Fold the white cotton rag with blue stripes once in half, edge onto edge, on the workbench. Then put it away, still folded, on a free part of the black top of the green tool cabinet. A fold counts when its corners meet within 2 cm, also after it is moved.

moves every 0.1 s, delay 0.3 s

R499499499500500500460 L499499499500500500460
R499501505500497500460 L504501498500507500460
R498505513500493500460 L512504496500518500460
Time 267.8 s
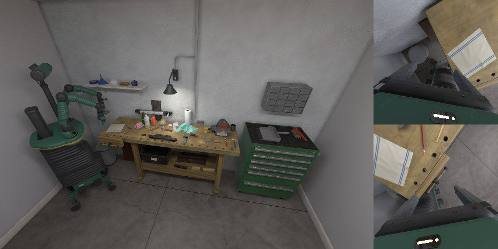C532 R261748629500600500564500423110e207639589 L215752724500600500564500423110e161647679

R497508519500490500460 L517506495500525500460
R497509521500488500460 L518508495500527500460
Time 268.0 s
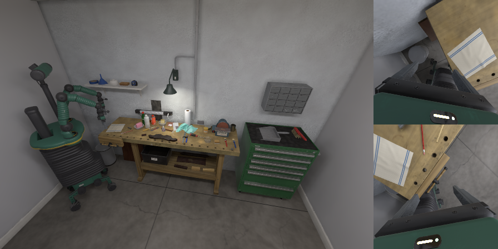C532 R261748629500600500564500423096e207639589 L215752723500600500563500422096e161647679

R497509522500488500500 L518508495500528500500
R497508521501489500500 L518507494500528499500
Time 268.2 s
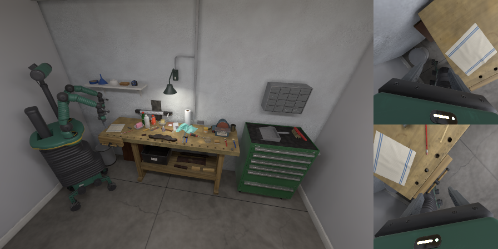C532 R260750632500600500569500427067e208639591 L218754722500600500550500413067e162648680

R497508520501489500500 L518507494500527499500
R497508520501488499500 L518507494500527499500
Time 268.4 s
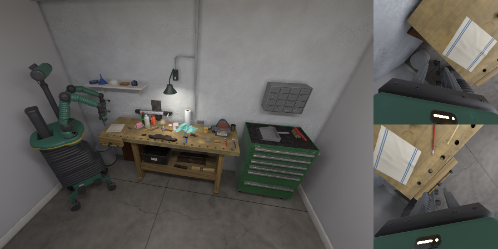C532 R260752637500600499575500434039e210640593 L222756722499600500532500405038e165650681

R497509521500488499500 L518507494500527500500
R497509521500489500500 L518507494500527500500
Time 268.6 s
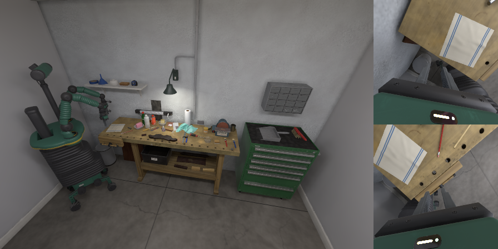C532 R260754641499600500580500440035e212641596 L226757721500600500512500401034e167652683

R497509520500489500500 L518508495501527499500
R497510520501489500500 L518508495501527499500
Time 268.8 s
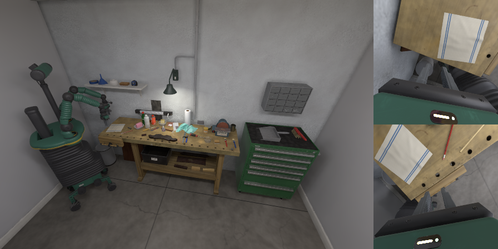C532 R259757647500600500586500449035e214643601 L231760719500600500487499401034e170655685

R497510519501489500500 L517509494500527500500
R497511519501488500500 L516509494500527500500
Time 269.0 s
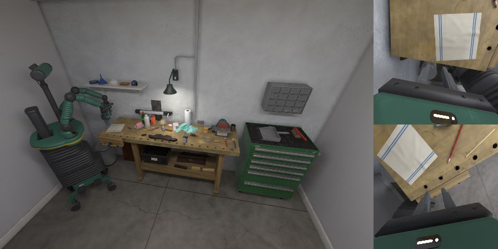C532 R259758650500600499589500454035e216644602 L234761718499600500472500404034e171657686

R498511519500488499500 L516510495500527499500
R497512519500489499500 L517511495500528499500
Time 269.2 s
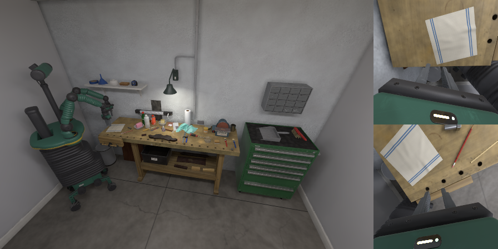C532 R258761655500600500593500464035e218647606 L239764717499600500449500414034e175660688

R497514518501489500500 L516512495500527499500
R497515517501489500500 L515513495500527500500
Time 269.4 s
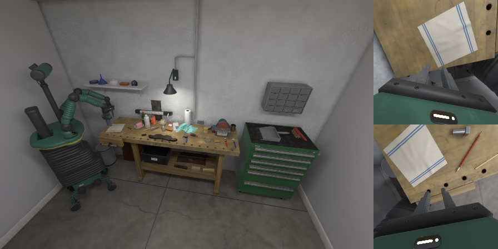C532 R258764660500600500596500472035e220649610 L242766716500600500433500426034e177663690

R498517515500489500500 L514514495500527500500
R498518515500489500500 L513515495501527499500
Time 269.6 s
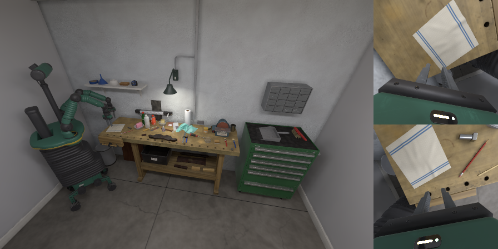C532 R257767664500600500598500480035e222651613 L246769715500600500419500441034e179667691

R498519515501488500500 L512516496501527499500
R497519514501489499500 L512517496500527499500
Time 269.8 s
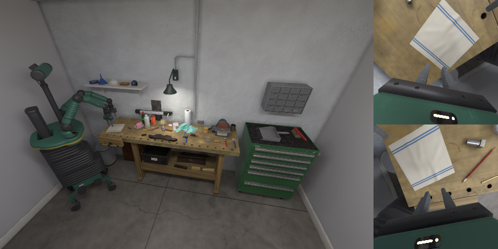C532 R257770667500600500599500486035e223652614 L248771715499600500411499454034e181668692

R498514510501492499500 L509512496500520500500
R498506505500496500500 L504505498500510500500
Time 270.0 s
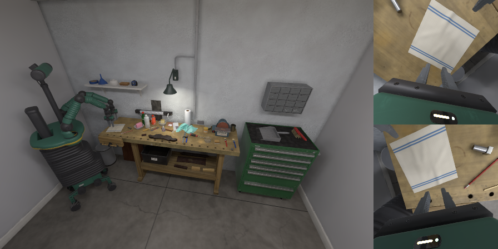C532 R257775671499600500600501497035e226657619 L252776714500600500403500477034e184674694

hold
hold
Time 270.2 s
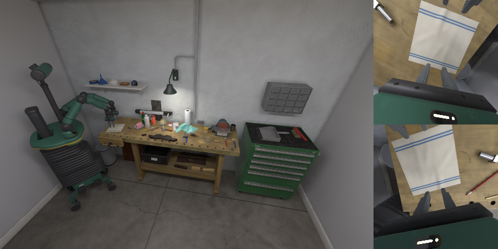C532 R256779673500600500600500503035e227659621 L254779713499600500400499494034e186677695

hold
hold
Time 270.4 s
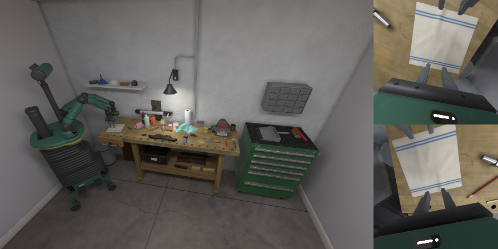C532 R256780674500600500600500504035e227660622 L255780713499600500400499496034e186678695

R500498499 L499498500
R500497498 L498497499
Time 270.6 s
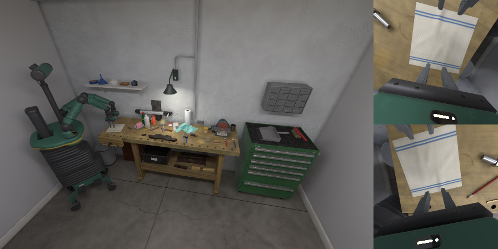C532 R256780674500600500600500504035e227660622 L255780713500600500400500496034e186678695

L498497499
hold
hold
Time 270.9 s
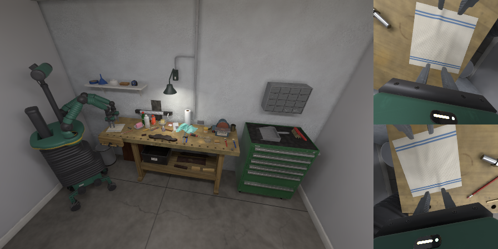C532 R256779674500600500600500504035e227660622 L255780713500600500400500496034e186677695

R499501500 L500502500
R500516502500499500500 L500516502500499499500
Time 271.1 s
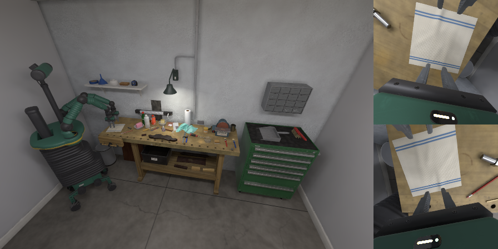C532 R256779673500600500600500504035e227659621 L254779713500600500400500496034e186677695

R502531503 L500531504500498499500
R502531502500499500500 L500530504
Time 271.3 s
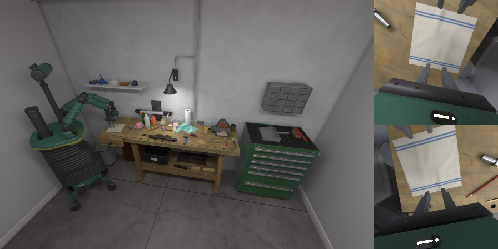C532 R256779673500600500600500504035e227659622 L254779713500600500400500496034e186677695

R501521501 L500521502
R499512499 L499512499
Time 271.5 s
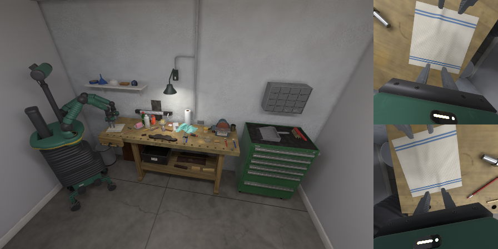C532 R256784674500600500600500505035e229663625 L254784713500600500400500495034e187681696

R498508498 L498508498
R499506498 L499506499
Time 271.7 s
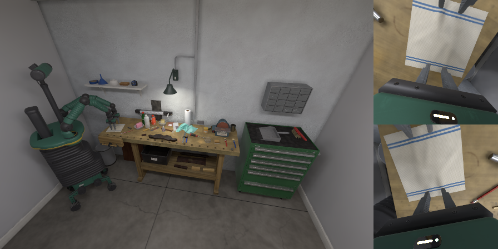C532 R257789674499600499600501505035e230665626 L255789714500600500400500494034e188683696

R500506499 L500505500
L500504500500500500497
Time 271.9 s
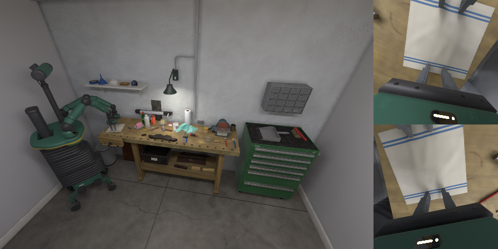C532 R257793674500600500600500506035e231667627 L255793714500600500400500494034e189685697

R500504500500500500500 L500504500500500500496
hold
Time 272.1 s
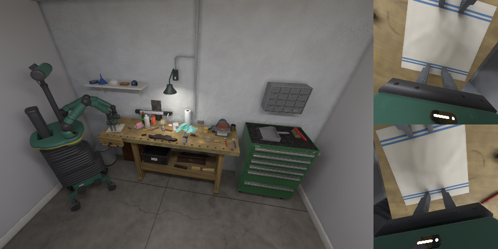C532 R257794674500600500600500506035e231668628 L255794714500600500400500494034e189685697

L501504500500500500503
R500504500500500500497
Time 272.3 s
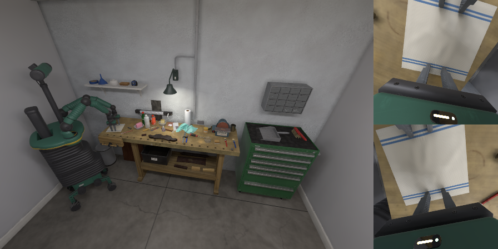C532 R257794674500600500600500506035e232668628 L254794714500600500400500494032e189686697

R500504499500500500490
R500504499500500500505
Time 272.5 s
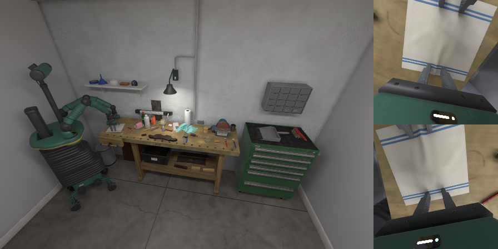C532 R257794674500600500600500506035e231668628 L254794714500600500400500494031e190686697

R500504499500500500509
hold
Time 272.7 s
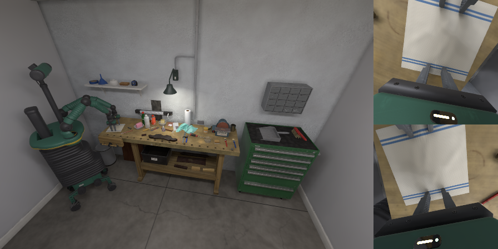C532 R257794674500600500600500506026e231668628 L255794714500600501400500494034e190686697

R499504499500500500490 L499504500499500500490
R500503500500500500490 L499503500499500500490
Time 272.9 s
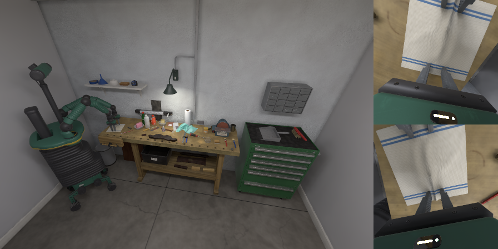C532 R257794674500600500600500506037e231668628 L255794714500600501400500494034e190686697

R500502501500500500490 L499502501500500500490
R500502501500500500490 L500502500500500500490
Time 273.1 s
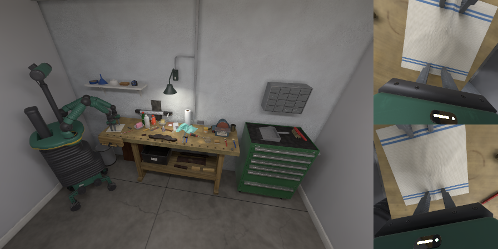C532 R257794674500600500600500506034e231668628 L255794714500600501400500494034e190686697

R500502500500500500492 L500502500500500500490
R500502500500500500493 L500502499500500500493
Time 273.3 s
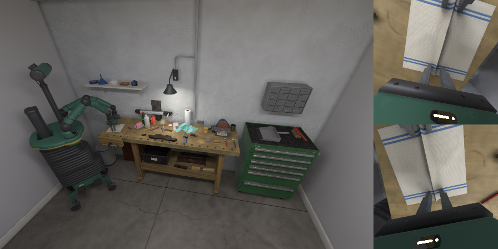C532 R257794674500600500600500506018e231668628 L254794714500600500400500494023e189686697

L499502499500500500493
R499502499500500500495
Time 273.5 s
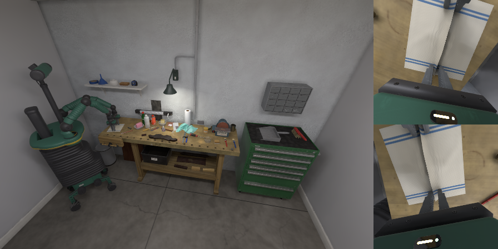C532 R257794675500600500600500506009e231668628 L255794715500600500400500494014e189686697

L499502499499500500495
hold
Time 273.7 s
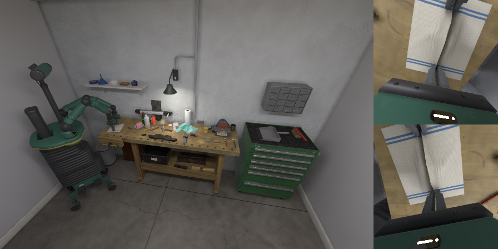C532 R257794675500600500600500506007e231668628 L255794715500600501400500494004e189686697

hold
R500487498 L500487499
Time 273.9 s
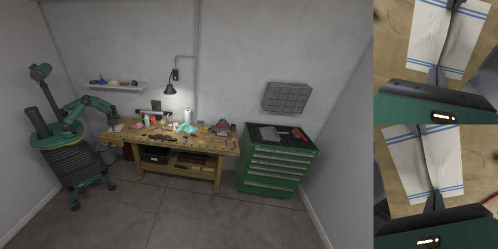C532 R257794675500600500600500506002e231668628 L255794715500600501400500494002e189686697

R502472498 L501472499
R508463499500500498500 L509462499500500498500
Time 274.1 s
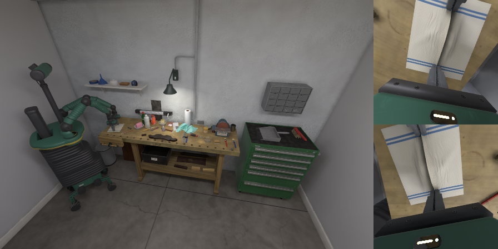C532 R257794675501600500600499506002e231668628 L255794715500600500400501494002e189686697

R516462499500500496500 L516462498501500496500
R525464500500500494500 L524464499501501494500
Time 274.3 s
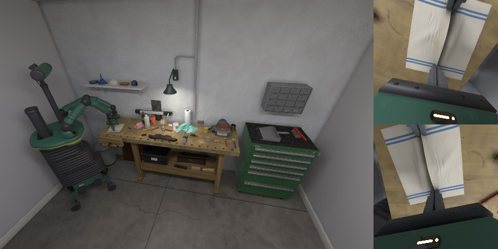C532 R257791675500600500600500506002e230665626 L255791715500600500400500494002e188683696

R529467500500500494500 L529467501500500494500
R523477500500500497500 L523477501
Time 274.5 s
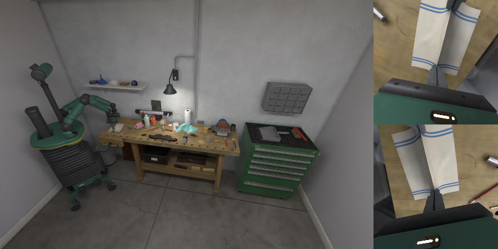C532 R259785675501600500600499506002e229663624 L256785715501600500400501494002e188681696

R511487500500500500500 L511488500500500500500
R491501500500500504500 L492501499500500503500
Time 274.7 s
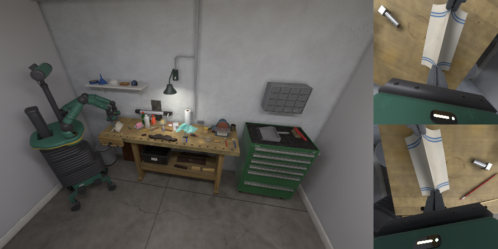C532 R265776675507600500600493506002e228659621 L263776715506600501400507494002e188680694

R475511498500500506500 L475511498500500506500
R466515498500500505500 L466514498500500505500
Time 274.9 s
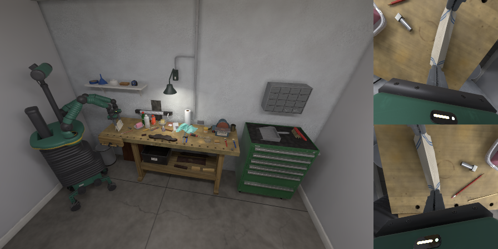C532 R270772675508600500600492506002e228659620 L267772715508600500400508494002e190682693

R465515498500500503500 L465514498500500503500
R468517498 L467516498
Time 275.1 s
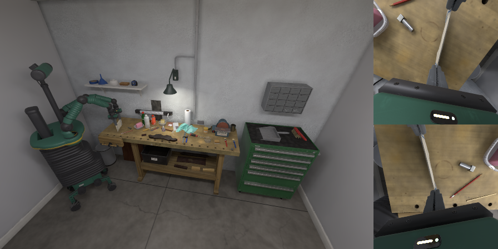C532 R267773675504600500600496506002e228659620 L265773715505600500400505494002e189681694

R471520498500500501500 L471520498
R474522498 L474522498
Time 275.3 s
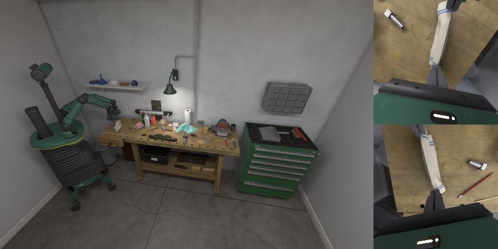C532 R262776674502600500600498506002e228659621 L260776715502600500400502494002e187679694

R475522498 L475523498
R475523498 L475523498
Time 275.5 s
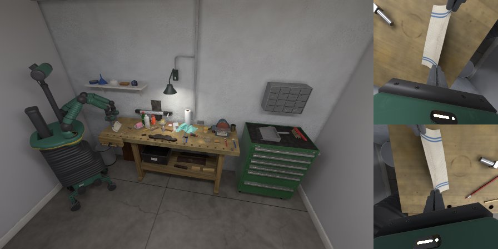C532 R255779674501600500600499506002e226659622 L253779714501600500400501494002e184676695

R477521498 L476521498
R485513498 L484512498
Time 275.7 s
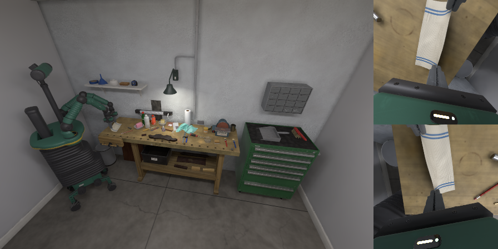C532 R248785674500600500600500505002e224661625 L246785714501600500400501494002e182674697

hold
L499499499500500501500
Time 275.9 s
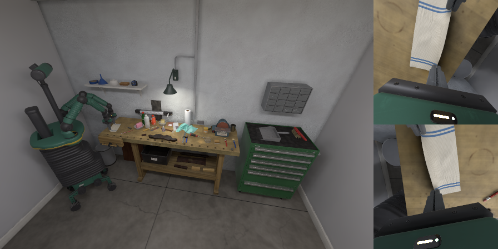C532 R244789674500600500600500506002e224661626 L242789714501600500400501494002e181674697

hold
hold
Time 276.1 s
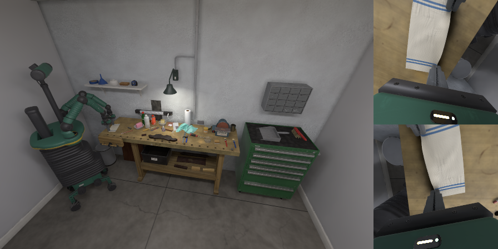C532 R240793673500600500600500506002e223663628 L238793714501600500400501494002e180673698

R499499499500500500525 L500499499500500500525
hold
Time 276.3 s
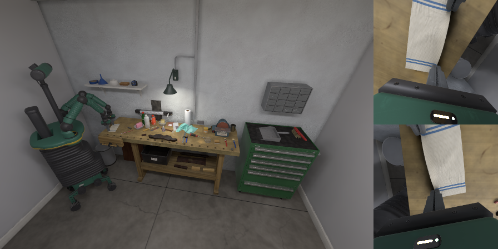C532 R241793673500600500600500506002e223663628 L238793713500600500400500494002e180673698

R500498500
hold
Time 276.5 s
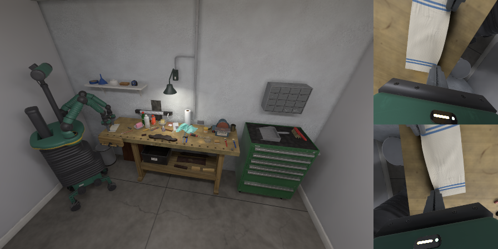C532 R241793673500600500600500506002e223663628 L238793713500600500400500494002e180673698

R499495499 L499495499
R496480499 L497480499
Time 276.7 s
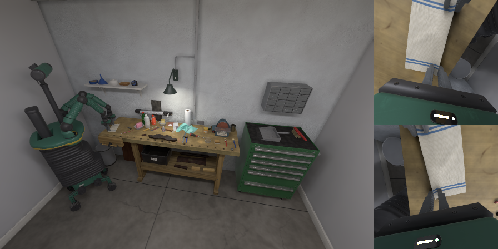C532 R240793673500600500600500506027e223663628 L238793713500600500400500494027e180674698

R494466498 L494466499
R495473498 L494472499
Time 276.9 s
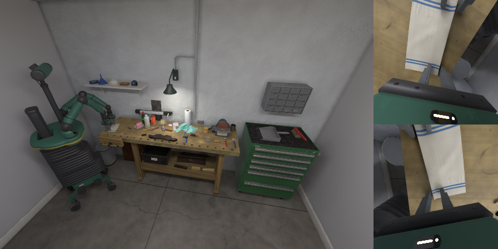C532 R241793673500600500600500506027e223662628 L238793713500600500400500494027e180673698

R497489498 L497488498
L500498499
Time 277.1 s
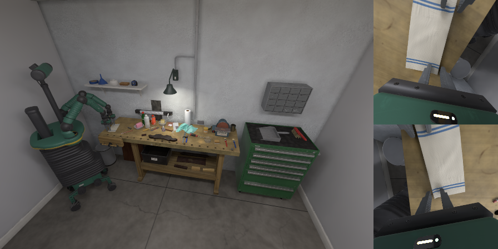C532 R240788674500600500600500506027e221658625 L238788714500600500400500494027e177669697

hold
hold
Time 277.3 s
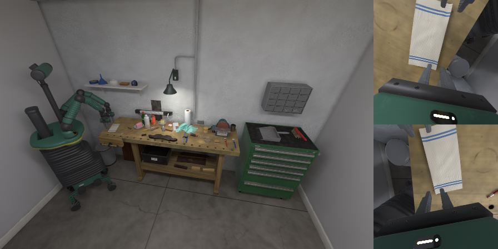C532 R239783673501600500600499506027e220657623 L237783713501600500400501494027e176667696

hold
hold
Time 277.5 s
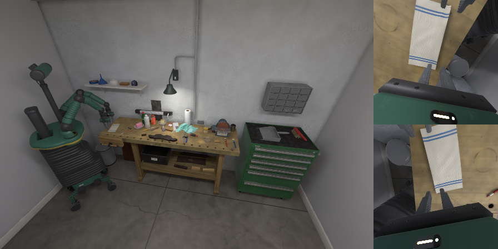C532 R239783673500600500600500506027e220657623 L237783713500600500400500494027e176668696

R499498498 L499498498
L500498499
